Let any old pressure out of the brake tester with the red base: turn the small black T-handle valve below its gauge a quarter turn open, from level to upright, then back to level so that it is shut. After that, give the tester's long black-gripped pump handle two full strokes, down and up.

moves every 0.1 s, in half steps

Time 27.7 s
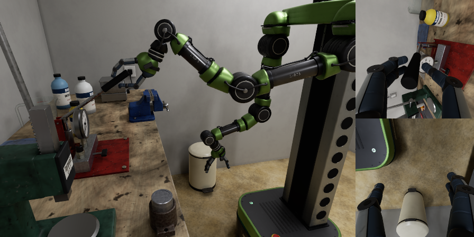C522 R557705543500600500402500480126t500425646i512574647m488574647e619617556 L446540446410541483540591507028t500523645i512478647m488478647e559551452

L520532501499500512500t500495500i500505500m500505500
L532562504495500522500t500495500i500505500m500505500
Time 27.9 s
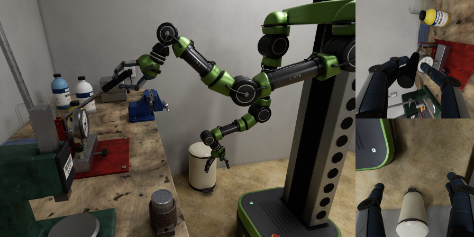C522 R557704543500600500402500480126t500425646i512574647m488574647e619617556 L447543447409537483536593507022t500520645i512480647m488480647e560555452

L542600508494500532500t500495500i500501500m500501500
L546622508492500538500t500495500
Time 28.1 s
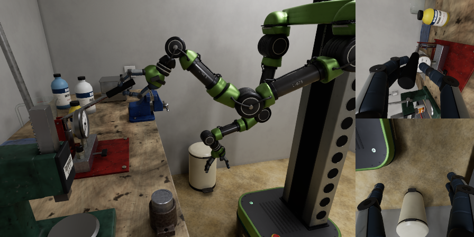C522 R557704543500600500402500480126t500425646i512574647m488574647e619617556 L451551447405527482526596505020t500517645i512480647m488480647e566567453

L540638506492500542500t500495500
L530644504492500542500t500495500i500501499
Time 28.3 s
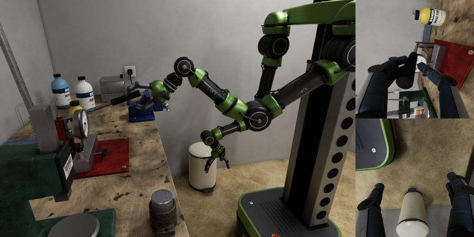C522 R557704543500600500402500480126t500425646i512574647m488574647e619617556 L453559448403517481517598503020t500515645i512477648m488477648e575581453

L518644501492500542500t500495500m500503499
L508636500492500538500t500495500i500503499
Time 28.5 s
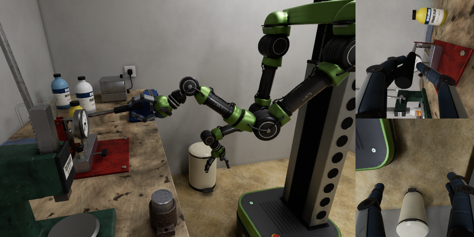C522 R557704543500600500402500480126t500425646i512574647m488574647e619617556 L455571448402504481504600500020t500512645i512475648m488475648e585592453

L500614498494500530500t500495500i500503499m500504499
L498586498495500520500t500495500i500503499m500504499
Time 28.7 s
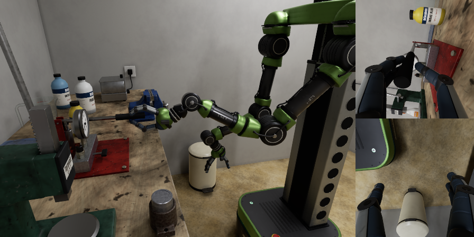C522 R557704543500600500402500480126t500425646i512574647m488574647e618617556 L455582448402491481491600498019t500508645i512471648m488472648e591597453

L496554498499500512500t500498499i500507498m500508498
L498528498500500502500t500492495i500515496m500516495
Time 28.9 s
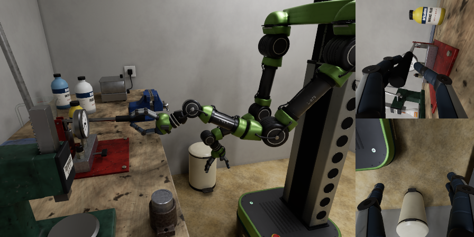C522 R557704543500600500402500480126t500425646i512574647m488574647e618617556 L455584448403487481487599497022t500506645i512467648m488467649e594599453

L502490498503500488500t500485490i500526493m500527492
R500500500 L506454498505500476500t500481488i500531491m500532490
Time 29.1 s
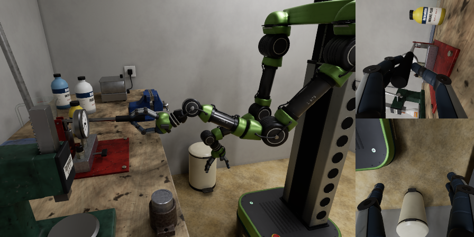C522 R557704543500600500402500480126t500425646i512574647m488574647e618617556 L455583448402490481490599498013t500501641i512471647m488471648e593599453

L504412498506500464500t500486491
L500376498508500460500t500484490i500524493m500524492
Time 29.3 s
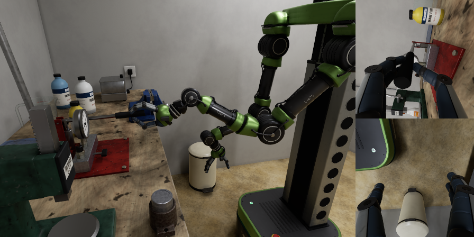C522 R557705543500600500402500480126t500425646i512574647m488574647e618617556 L455578448402497481497600499012t500503642i512473647m488473647e590596453

L490358497508500456500i500522493
L478358495510500455500
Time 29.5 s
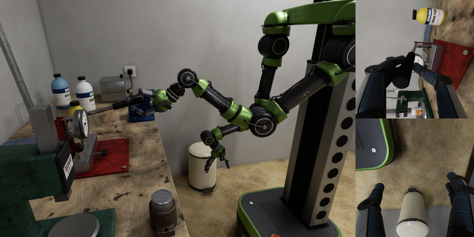C522 R557705543500600500402500480126t500425646i512574647m488574647e618617556 L454563448403514481514599502012t500502641i512473647m488473647e581588453

L466362494510500455500t500484491
L458370492508500458500
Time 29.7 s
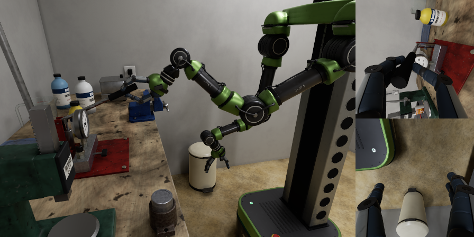C522 R557705543500600500402500480126t500425646i512574647m488574647e619617556 L451552447405527482527596505012t500502641i512473647m488473647e571575453

L460392492506500464500
L468418494505500474500
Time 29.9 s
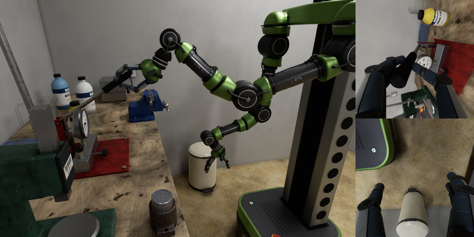C522 R557705543500600500402500480126t500425646i512574647m488574647e619617556 L447543446409538482537593506012t500502641i512473647m488474647e562560453

L482450495503500486500
L490472497i500523492m500523492
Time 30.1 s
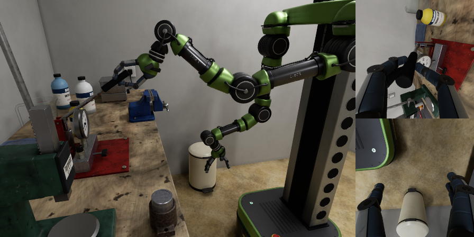C522 R557704543500600500402500480126t500425646i512574647m488574647e619617556 L447542446412544483543590507012t500509643i512479646m488479646e559552452

L504506500499500514500
L522544503495500526500
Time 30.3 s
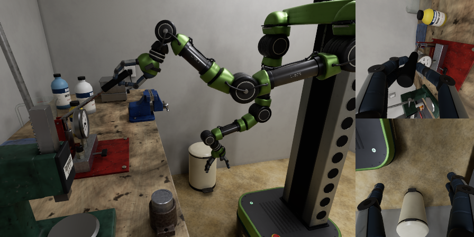C522 R557704543500600500402500480126t500425646i512574647m488574647e619617556 L447542446410540483539592507012t500508643i512478647m488479647e559552452

R500500500 L538586506494500536500
L549622510492500540500t500481490i500523491m500523491
